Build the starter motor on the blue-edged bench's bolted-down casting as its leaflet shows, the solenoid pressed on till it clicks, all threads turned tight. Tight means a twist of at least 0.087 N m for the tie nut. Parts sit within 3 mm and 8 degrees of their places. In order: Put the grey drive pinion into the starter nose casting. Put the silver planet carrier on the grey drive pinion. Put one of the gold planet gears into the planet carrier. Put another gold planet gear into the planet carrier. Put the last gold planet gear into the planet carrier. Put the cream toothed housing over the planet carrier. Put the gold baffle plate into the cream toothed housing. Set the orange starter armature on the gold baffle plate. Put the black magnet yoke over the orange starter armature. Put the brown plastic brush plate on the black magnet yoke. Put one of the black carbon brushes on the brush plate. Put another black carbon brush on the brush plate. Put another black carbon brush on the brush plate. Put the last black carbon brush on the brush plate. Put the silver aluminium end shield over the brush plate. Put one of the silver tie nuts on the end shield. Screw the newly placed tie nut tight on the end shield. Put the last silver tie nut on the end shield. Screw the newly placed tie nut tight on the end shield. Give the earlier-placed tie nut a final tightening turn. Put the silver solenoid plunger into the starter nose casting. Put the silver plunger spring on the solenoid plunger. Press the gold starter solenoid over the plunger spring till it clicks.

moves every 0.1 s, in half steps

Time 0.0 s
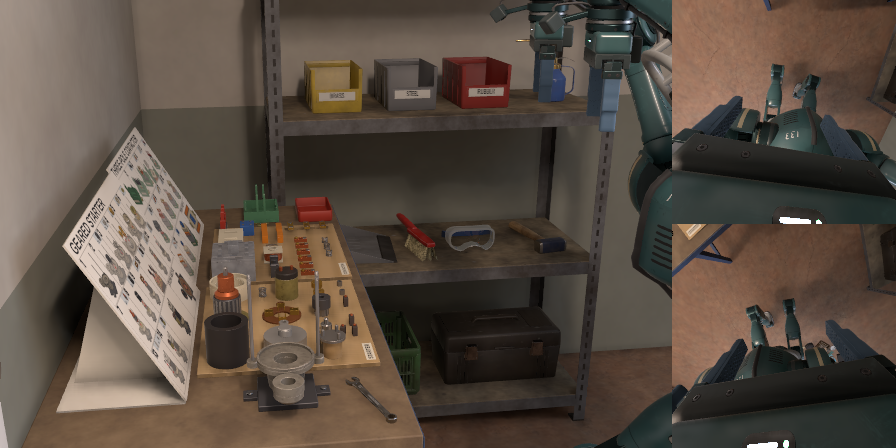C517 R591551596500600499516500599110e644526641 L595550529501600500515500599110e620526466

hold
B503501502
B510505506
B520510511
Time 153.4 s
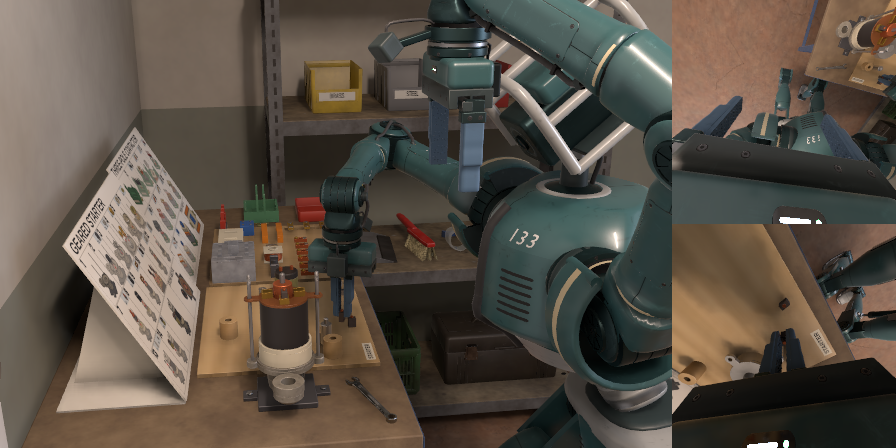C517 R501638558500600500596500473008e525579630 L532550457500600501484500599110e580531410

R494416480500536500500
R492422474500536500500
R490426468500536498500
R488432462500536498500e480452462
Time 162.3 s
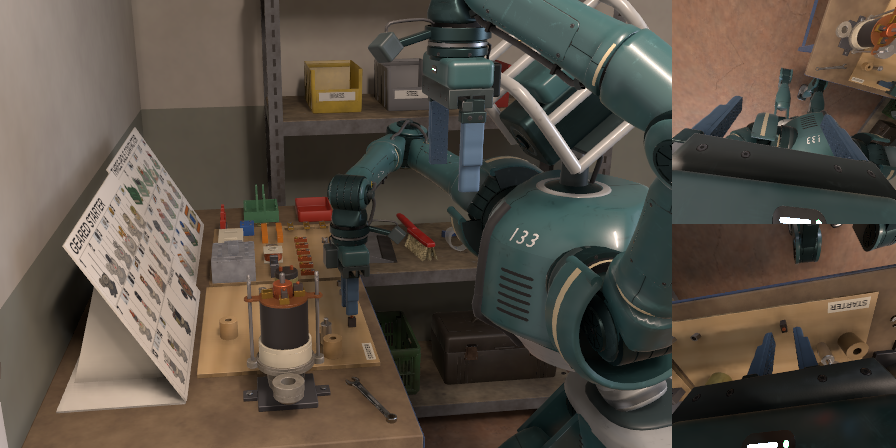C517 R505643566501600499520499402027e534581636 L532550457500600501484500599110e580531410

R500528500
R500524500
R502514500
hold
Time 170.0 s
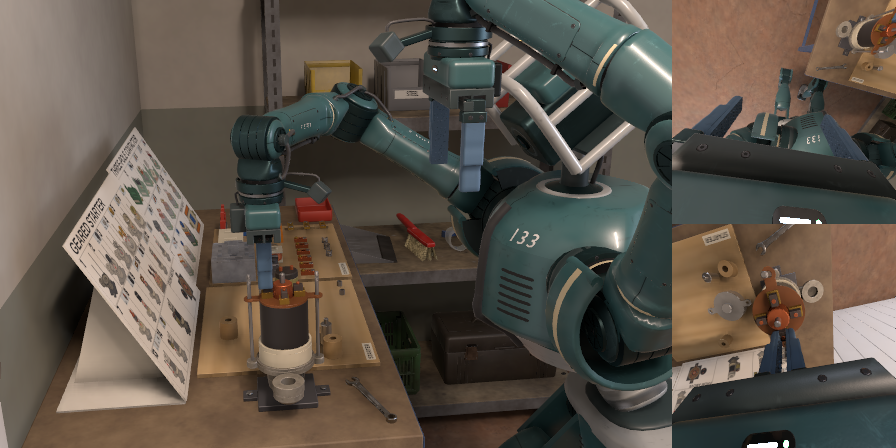C517 R473606509501600500513500401008e504554578 L532550457500600501484499599110e580531410

R496504504
R498506506
hold
R502504504
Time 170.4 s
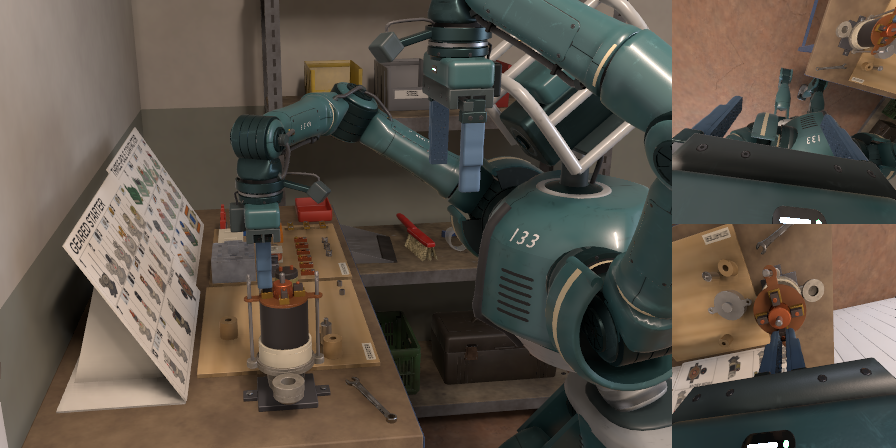C517 R473606510501600500513500401008e504554579 L532550457500600501484499599110e580531410

R504504504
R504504502
R500502498
R498502498
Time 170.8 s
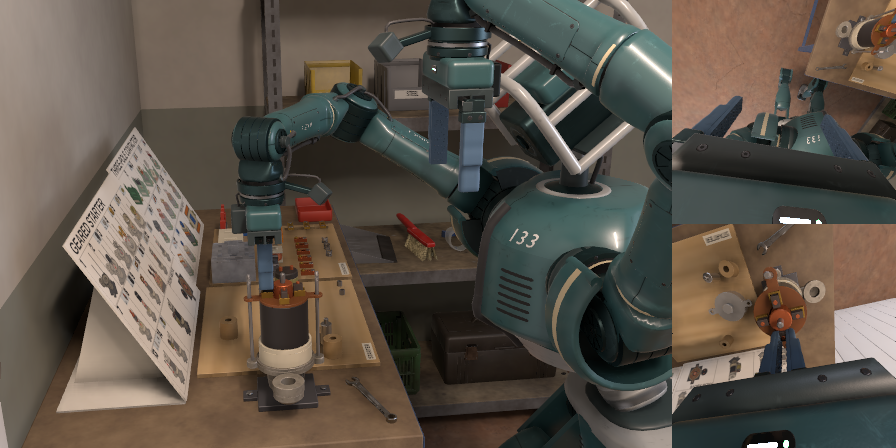C517 R473607510501600500512500401008e504554579 L532550457500600501484499599110e580531410

R498504498
R500504500
R500506500
hold
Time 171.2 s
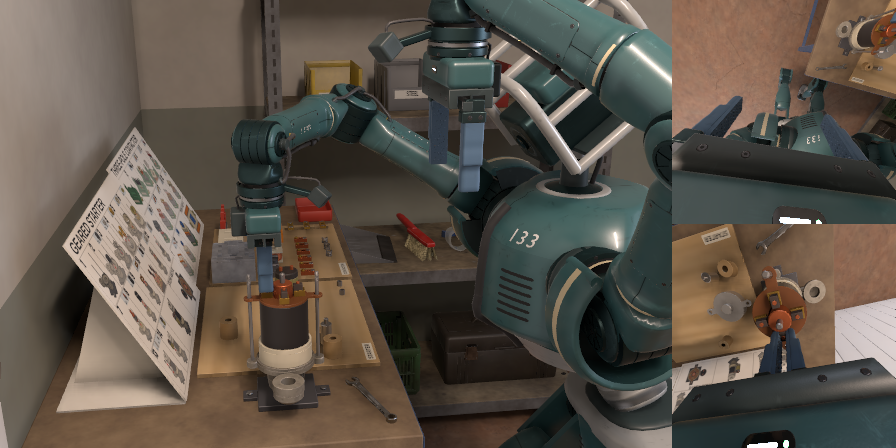C517 R473608510501600500512500401008e504555579 L532550457500600501484500599110e580531410

R500504500
R500504500
R500506500
R500506500
R500508500
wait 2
R500506500
hold
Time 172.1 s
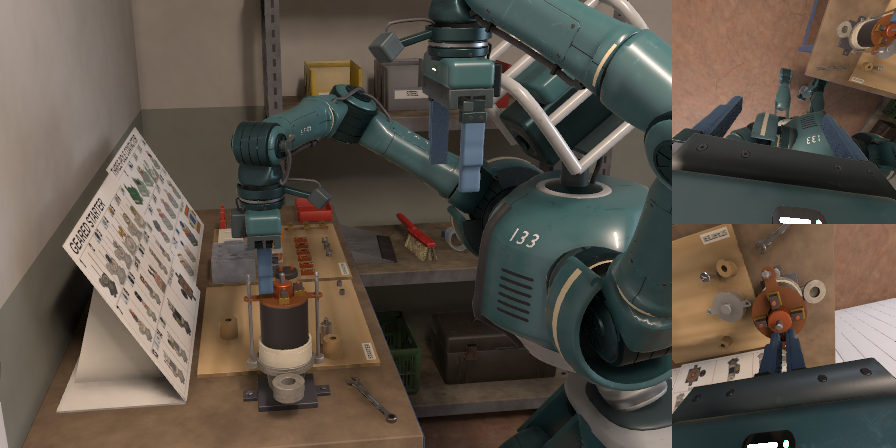C517 R473608510501600500512500401008e503555579 L532550457500600501484499599110e580531410

hold
R500500500
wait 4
R500500500500500500534
hold
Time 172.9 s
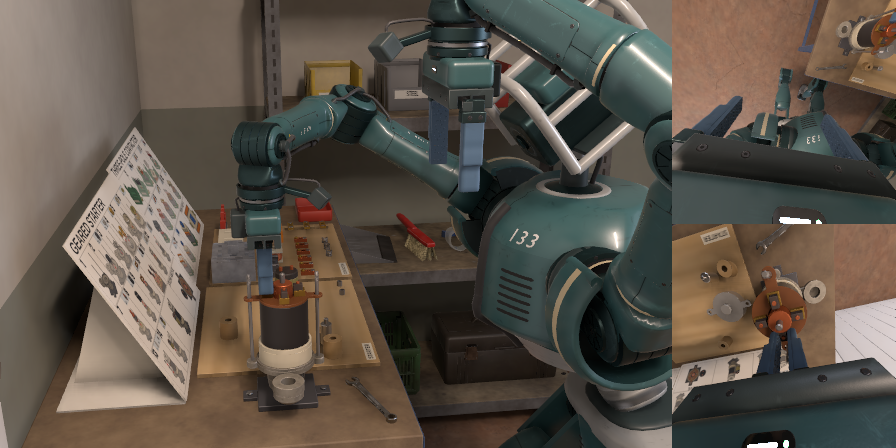C517 R473608510501600500512500401016e504555579 L532550457500600501484499599110e580531410

hold
hold
hold
hold
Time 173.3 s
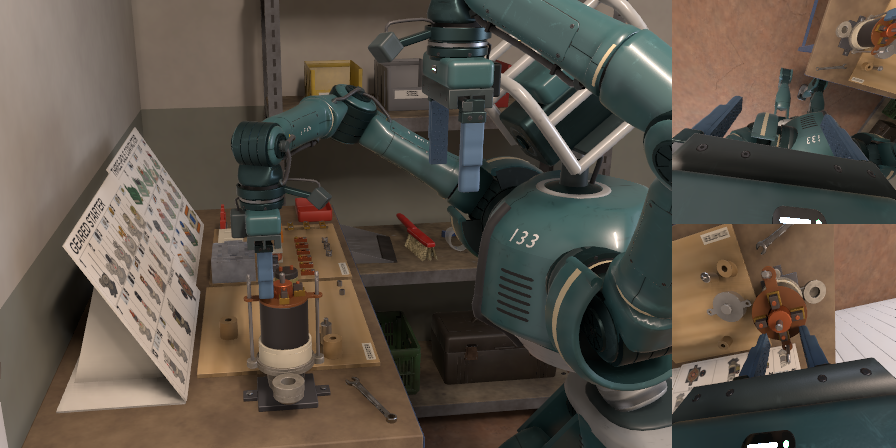C517 R473608510501600500512500401042e504555579 L532550457500600501484500599110e580531410

hold
R500488500
R500472500
R500448510500494500500
R502434528500484500500
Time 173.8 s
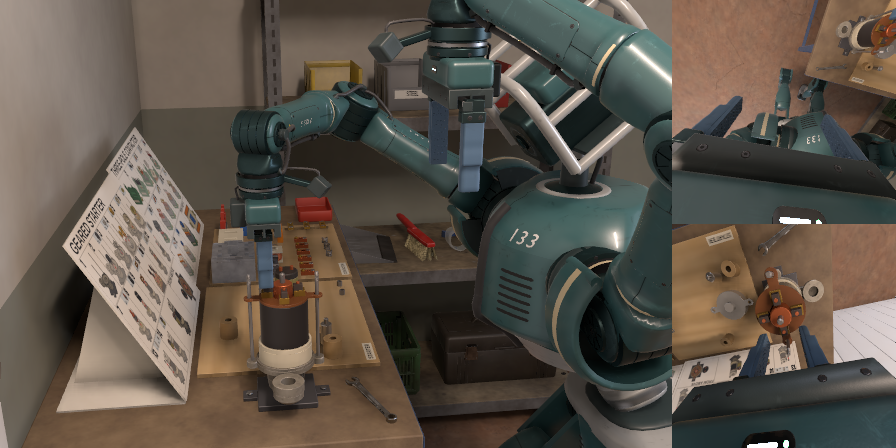C517 R473603511501600501514500401042e505553579 L532550457500600501484499599110e580531410

R506460552500476500500
R511510576500472500500
R509552584500468500500
R509568580500468500500
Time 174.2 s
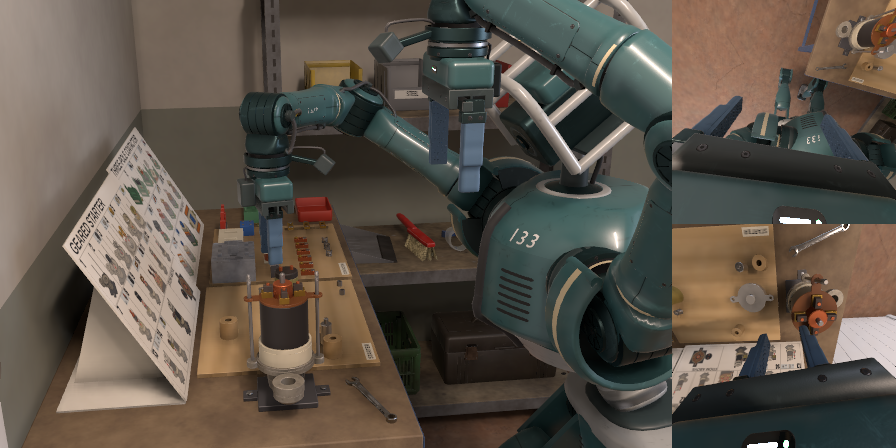C517 R475602525501600500534500406042e507555593 L532550457500600501484499599110e580531410

R509576572500468500500
R507582566500468500500e515542568
R507588558500468500500
R504590548500470500500
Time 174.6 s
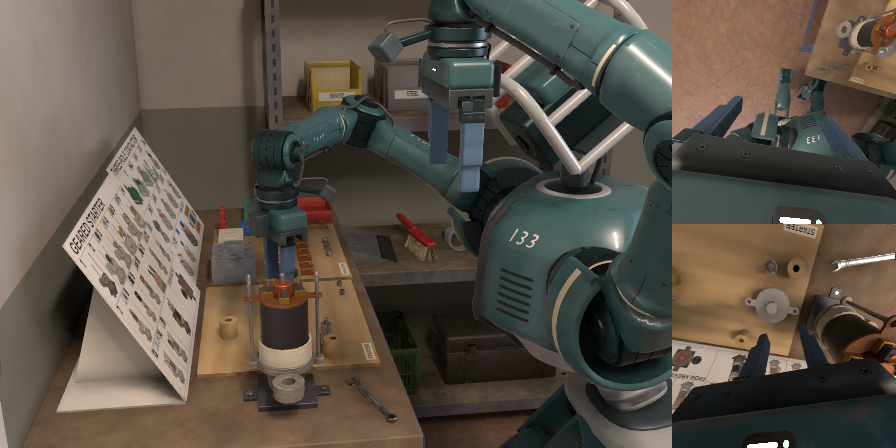C517 R476619539500600500555499416042e509565607 L532550457500600501484499599110e580531410

R504586534500474500500
R502574522500478500500
R502554510500486500500
R500534504500492500500
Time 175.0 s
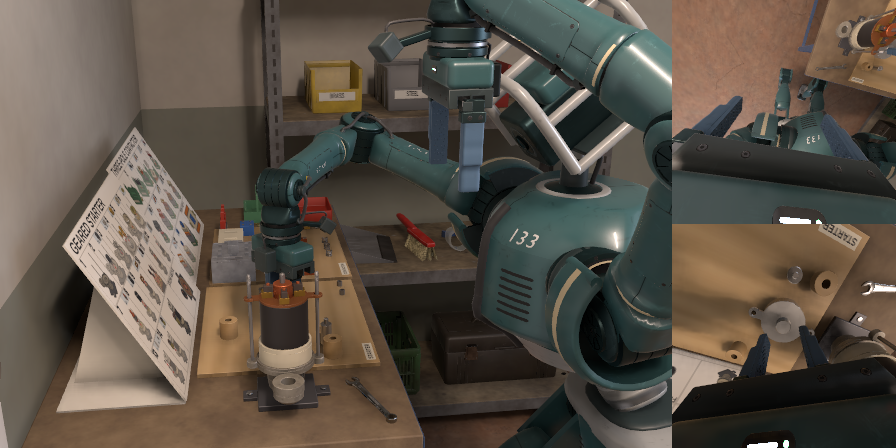C517 R477635544501600499567499426042e510573612 L532550457500600501484499599110e580531410

R500518502
hold
hold
hold
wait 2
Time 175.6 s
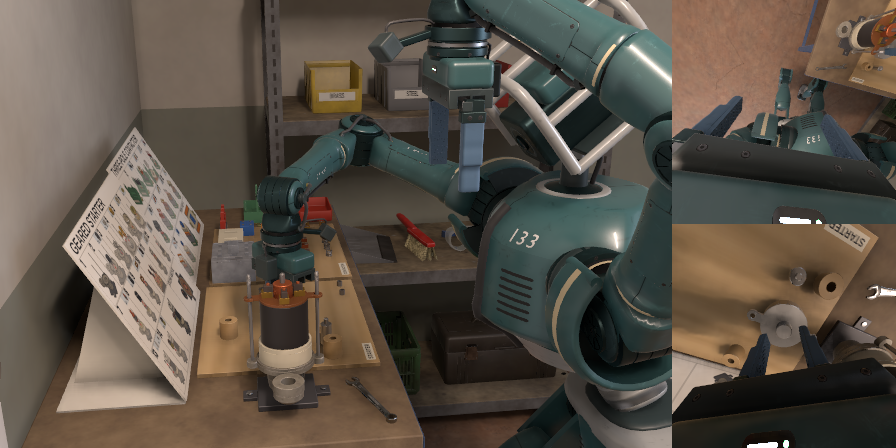C517 R477637545501600500568499427042e509574613 L532550457500600501484499599110e580531410

hold
R500514500
R500526500
R500530500
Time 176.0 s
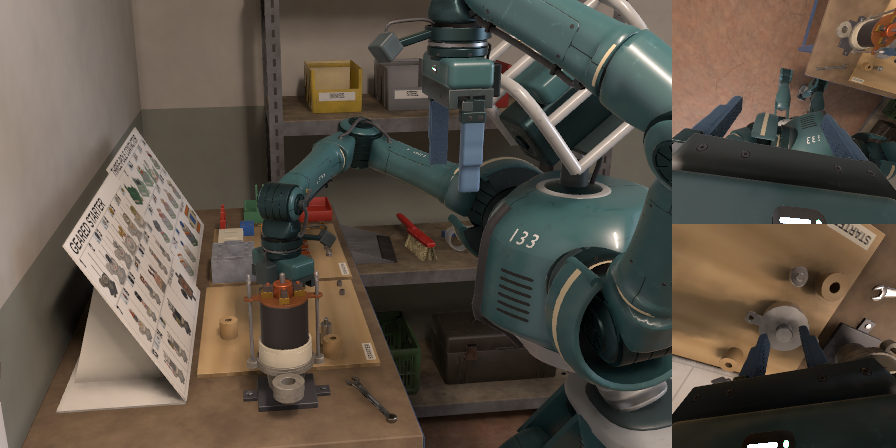C517 R477641545501600500568499427042e509575612 L532550457500600501484500599110e580531410

R500524500e496504496
R500514500e498498496
hold
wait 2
R500500500500500500474
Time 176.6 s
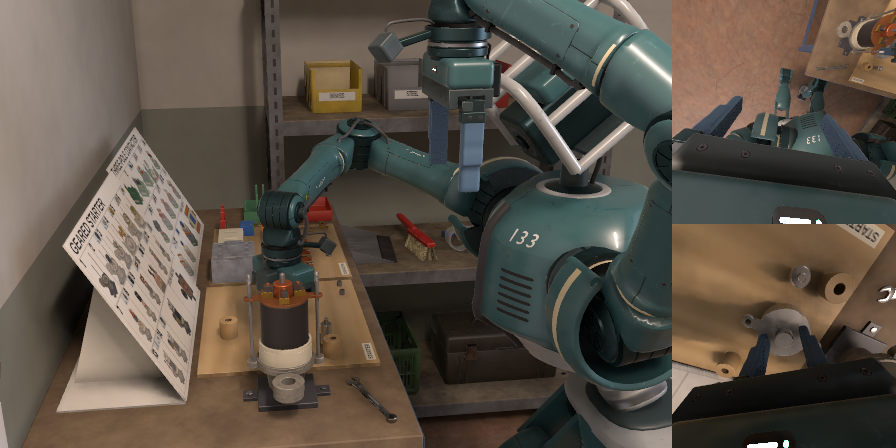C517 R477643545501600500568499427042e509575612 L532550457500600501484500599110e580531410

hold
hold
hold
hold
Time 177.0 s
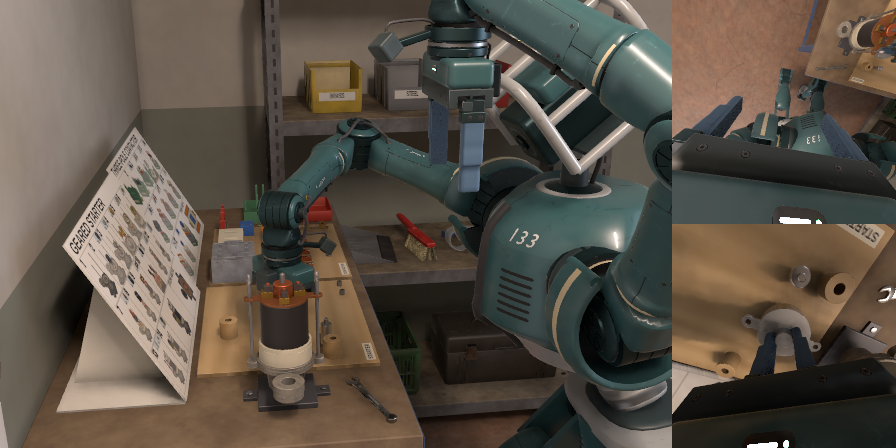C517 R477643545501600500568499427023e509575612 L532550457500600501484499599110e580531410

hold
R500490500
R500474500500498498500
R500454498500488500500
